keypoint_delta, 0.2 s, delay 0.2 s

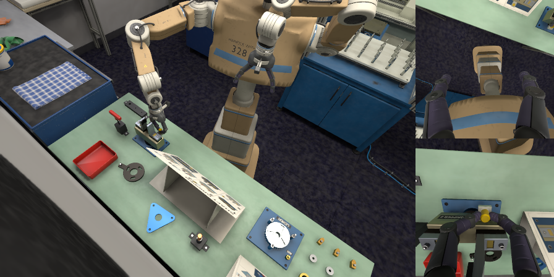R -185 914 680, 2 100 -2, 79 -3 -62, 11, tips 0 -13 145, 0 14 146. L 218 588 674, 0 100 0, -95 0 31, 126, tips 0 75 146, 0 -74 147. Base. Camera 1004, 5 82 57, 100 -6 0

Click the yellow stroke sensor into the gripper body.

R500501500493500507509499495t500494501i500506501 L500500500 B500500500
